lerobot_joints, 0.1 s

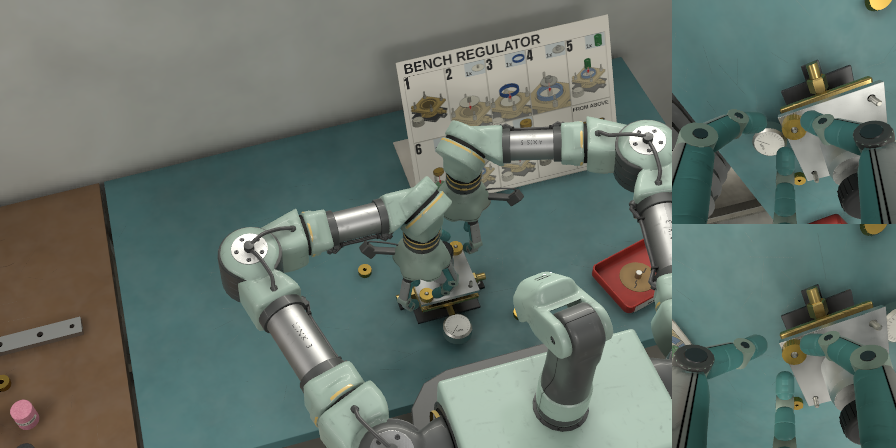R joints 98 18 -99 87 -114 101 89, 528 -53 101, 0 0 -100, -62 79 0, 35, tips 0 -25 146, 22 12 146, -22 14 146. L joints 96 22 -94 111 -119 105 63, 433 51 102, 0 0 -100, 99 14 0, 34, tips 0 25 146, 21 -14 146, -22 -11 146. Torso joints 296. Base. Camera -473 340 1523, 61 -10 -79, -26 -96 -7
{"right_j1.pos": 97.8, "right_j2.pos": 17.9, "right_j3.pos": -98.7, "right_j4.pos": 87.5, "right_j5.pos": -113.8, "right_j6.pos": 101.0, "right_j7.pos": 89.3, "right_grip.pos": 24, "right_thumb_x.pos": 0.0, "right_thumb_y.pos": -25.3, "right_thumb_z.pos": 145.7, "right_index_x.pos": 22.2, "right_index_y.pos": 11.9, "right_index_z.pos": 145.6, "right_middle_x.pos": -21.6, "right_middle_y.pos": 13.7, "right_middle_z.pos": 146.1, "left_j1.pos": 95.8, "left_j2.pos": 22.4, "left_j3.pos": -93.7, "left_j4.pos": 110.8, "left_j5.pos": -118.8, "left_j6.pos": 104.7, "left_j7.pos": 63.3, "left_grip.pos": 24, "left_thumb_x.pos": 0.0, "left_thumb_y.pos": 25.2, "left_thumb_z.pos": 146.0, "left_index_x.pos": 21.0, "left_index_y.pos": -13.9, "left_index_z.pos": 145.9, "left_middle_x.pos": -22.2, "left_middle_y.pos": -11.2, "left_middle_z.pos": 145.7, "t1.pos": 296.5, "forward.pos": 0.0, "left.pos": 0.0, "turn_left.pos": 0.0}

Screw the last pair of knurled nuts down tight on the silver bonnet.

{"right_j1.pos": 99.0, "right_j2.pos": 23.1, "right_j3.pos": -99.5, "right_j4.pos": 92.6, "right_j5.pos": -113.3, "right_j6.pos": 100.6, "right_j7.pos": 83.8, "right_grip.pos": 26, "right_thumb_x.pos": 0.0, "right_thumb_y.pos": -26.3, "right_thumb_z.pos": 146.7, "right_index_x.pos": 22.6, "right_index_y.pos": 12.6, "right_index_z.pos": 145.6, "right_middle_x.pos": -22.5, "right_middle_y.pos": 13.9, "right_middle_z.pos": 146.1, "left_j1.pos": 96.2, "left_j2.pos": 27.2, "left_j3.pos": -93.7, "left_j4.pos": 111.2, "left_j5.pos": -118.6, "left_j6.pos": 105.3, "left_j7.pos": 64.1, "left_grip.pos": 26, "left_thumb_x.pos": 0.0, "left_thumb_y.pos": 25.9, "left_thumb_z.pos": 146.1, "left_index_x.pos": 22.3, "left_index_y.pos": -13.7, "left_index_z.pos": 146.3, "left_middle_x.pos": -23.2, "left_middle_y.pos": -13.2, "left_middle_z.pos": 146.7, "t1.pos": 296.4, "forward.pos": -0.1, "left.pos": 0.0, "turn_left.pos": 0.0}
